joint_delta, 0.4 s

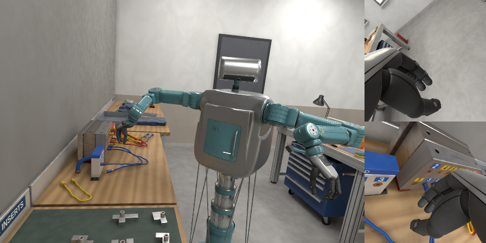R joints 90 85 -102 114 52 -96 122, 355 -536 176, -1 0 -100, -1 -100 0, 24, tips 15 27 125, 21 66 125, 4 67 125. L joints 114 110 -111 141 47 -100 97, 275 504 238, 0 0 -100, -34 -94 0, 28, tips 15 -26 125, 21 -68 126, 4 -68 125. Torso joints 404. Base. Camera 1206 596 633, -76 -61 -22, -64 77 8

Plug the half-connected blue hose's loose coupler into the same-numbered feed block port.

R442440406432456617588499t500500500i500500500m500500500 L500500500500500500500499t500500500i500500500m500500500 B500500500
